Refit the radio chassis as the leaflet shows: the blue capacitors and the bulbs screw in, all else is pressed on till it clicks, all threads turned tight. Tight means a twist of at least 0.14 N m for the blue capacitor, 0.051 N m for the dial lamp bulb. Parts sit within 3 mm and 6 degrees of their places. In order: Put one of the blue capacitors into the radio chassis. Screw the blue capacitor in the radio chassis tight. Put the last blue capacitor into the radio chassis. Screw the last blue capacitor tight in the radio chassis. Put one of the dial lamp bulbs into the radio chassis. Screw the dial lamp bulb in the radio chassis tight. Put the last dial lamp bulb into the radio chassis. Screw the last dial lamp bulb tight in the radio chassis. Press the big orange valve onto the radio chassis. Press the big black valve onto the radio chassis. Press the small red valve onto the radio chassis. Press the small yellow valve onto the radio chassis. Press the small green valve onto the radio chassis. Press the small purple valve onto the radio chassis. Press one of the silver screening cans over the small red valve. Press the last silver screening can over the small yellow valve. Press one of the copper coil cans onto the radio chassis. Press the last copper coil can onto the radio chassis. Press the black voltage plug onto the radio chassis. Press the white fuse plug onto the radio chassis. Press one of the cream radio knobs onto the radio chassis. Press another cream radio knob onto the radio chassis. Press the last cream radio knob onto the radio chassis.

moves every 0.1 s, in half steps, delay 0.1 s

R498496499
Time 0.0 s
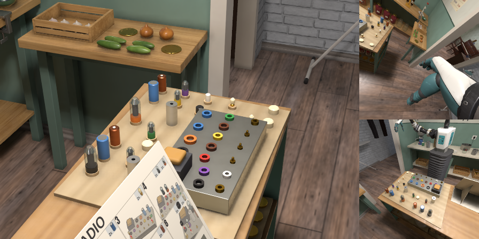C532 R674604646500600500418500557096t515488623i521606624m504606625r487607622l472604602e748601594

R498490499e500498500
R499480497e504482497
R499464497e509456491
R499450497e513428484
R497436496e516398474
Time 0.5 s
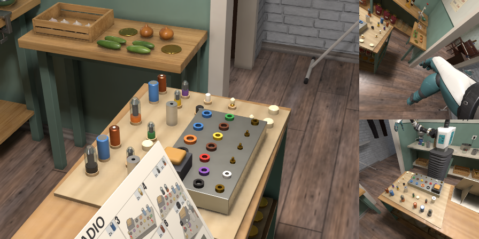C532 R675600646500600500418500557096t515488623i521606624m504606625r487607622l472604602e750593592

R496432498e512390472
R496436500e507410481
R496444500e502436492
R496448500e501446498
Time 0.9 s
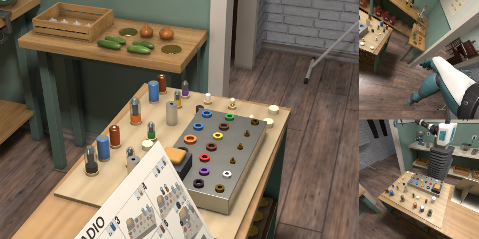C532 R675588645500600500418500557096t515488623i521606624m504606625r487607622l472604602e752572587

R495450502e500448500
R496452500e501454503
R496452498e501458503
R496452498e499456502
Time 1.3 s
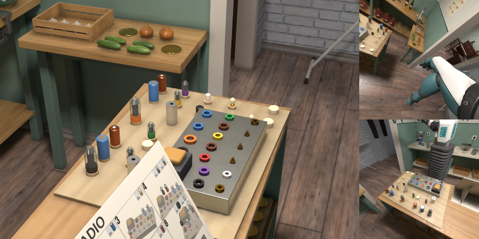C532 R675579646500600500418500557096t515488623i521606624m504606625r487607622l472604602e752564587

R496456500e499468506
R496468500e498494517
hold
hold
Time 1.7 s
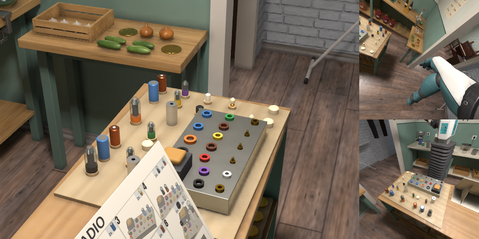C532 R675571646500600500418500557096t515488623i521606624m504606625r487607622l472604602e752557587

hold
hold
hold
hold
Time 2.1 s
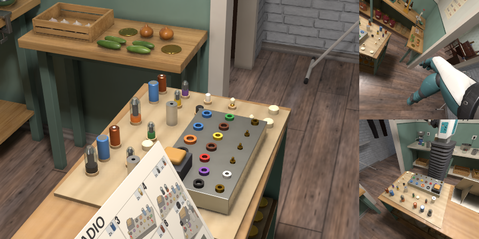C532 R674572646500600500418500557096t515488623i521606624m504606625r487607622l472604602e752558588

B500500502
B501500509
B501500518
R496496500 B502500529
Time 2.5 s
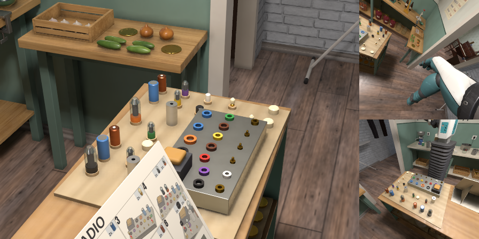C532 R672571646500600500417500555096t515488623i521606624m504606625r487607622l472604602e749558590

B502500538
B503500548
B503501556
B504501564
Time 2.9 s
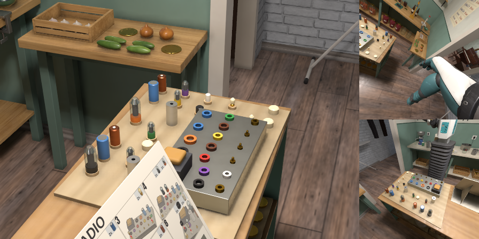C532 R656571645500600500412500547096t515488623i521606624m504606625r487607622l472604602e739557596

B504501570
B505500576
B505501580
B505501582
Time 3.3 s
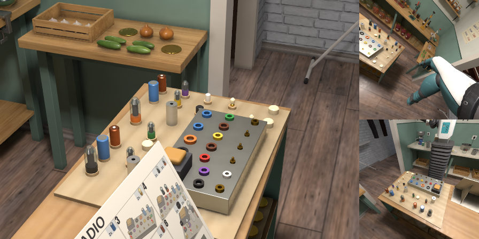C532 R624571638500600500404500529096t515488623i521606624m504606625r487607622l472604602e715557606

B505501586
B505500586
B505501584
B505501584
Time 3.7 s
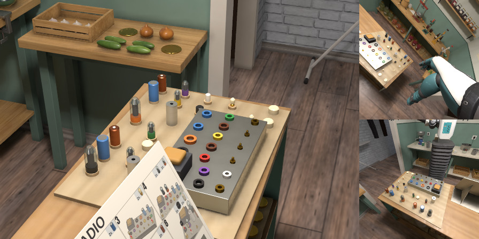C532 R583571618500600500400500502096t515488623i521606624m504606625r487607622l472604602e675557612

B504501579
B504500576
B504500569
B504501563
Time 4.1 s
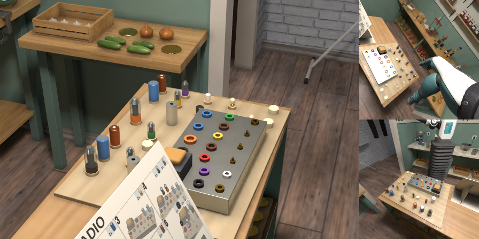C532 R557571597500600500402500482096t515488623i521606624m504606625r487607622l472604602e653557611

B503501555
B503500548
B502500538
B502500529
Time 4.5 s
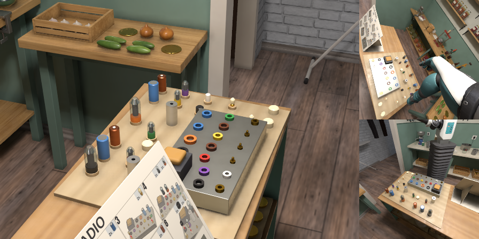C532 R538571574500600500406500465096t515488623i521606624m504606625r487607622l472604602e629557604

B501500519
hold
hold
hold
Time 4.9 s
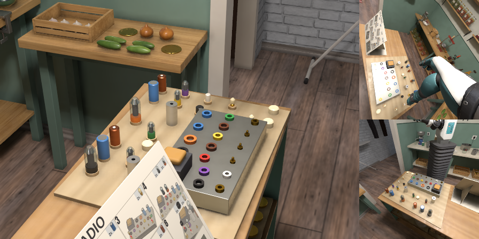C532 R534571568500600500408500460096t515488623i521606624m504606625r487607622l472604602e624557602

hold
hold
hold
hold
hold
